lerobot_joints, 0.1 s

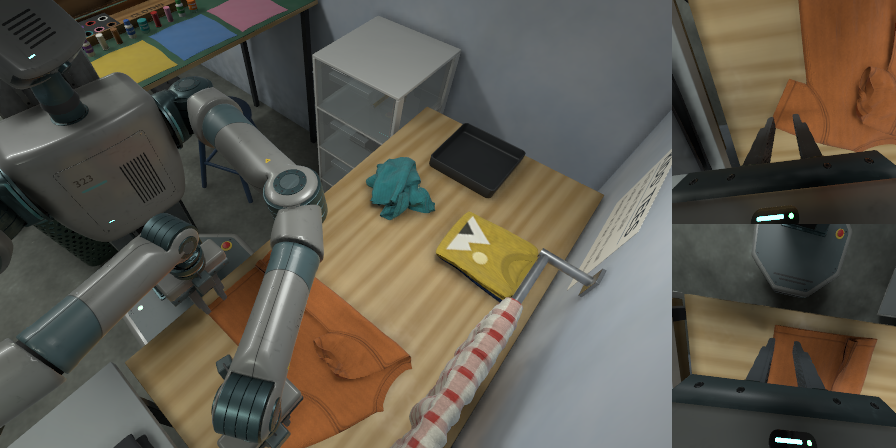R joints 102 17 -94 126 -81 83 -76, 414 -8 839, 0 0 -100, -7 100 0, 34. L joints 97 -1 -95 56 98 -89 61, 710 -69 839, 0 0 -100, -6 100 0, 33. Torso joints 537. Base. Camera 844 -40 1608, -41 40 -82, 70 71 0
{"right_j1.pos": 102.0, "right_j2.pos": 17.2, "right_j3.pos": -94.2, "right_j4.pos": 125.9, "right_j5.pos": -81.2, "right_j6.pos": 83.1, "right_j7.pos": -76.1, "right_grip.pos": 26, "left_j1.pos": 96.6, "left_j2.pos": -1.2, "left_j3.pos": -94.8, "left_j4.pos": 56.2, "left_j5.pos": 98.1, "left_j6.pos": -89.3, "left_j7.pos": 60.6, "left_grip.pos": 26, "t1.pos": 536.7, "forward.pos": 0.0, "left.pos": 0.0, "turn_left.pos": 0.0}

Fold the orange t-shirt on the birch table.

{"right_j1.pos": 100.2, "right_j2.pos": 17.5, "right_j3.pos": -95.7, "right_j4.pos": 126.6, "right_j5.pos": -83.8, "right_j6.pos": 82.4, "right_j7.pos": -75.6, "right_grip.pos": 26, "left_j1.pos": 95.2, "left_j2.pos": -1.4, "left_j3.pos": -95.2, "left_j4.pos": 56.2, "left_j5.pos": 97.1, "left_j6.pos": -88.2, "left_j7.pos": 60.7, "left_grip.pos": 26, "t1.pos": 536.6, "forward.pos": 0.0, "left.pos": 0.0, "turn_left.pos": 0.0}
